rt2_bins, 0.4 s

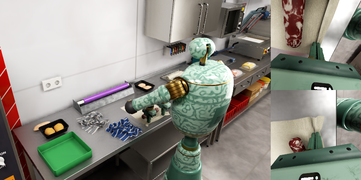R 331 -57 13, -1 1 -100, -100 -1 1, 2. L 335 110 13, -1 -1 -100, -100 0 1, 2. Base. Camera -668 1193 1105, 64 -59 -48, -67 -74 3

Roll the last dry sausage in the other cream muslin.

0 128 128 131 128 128 128 245 128 128 131 128 128 128 245 128 128 128
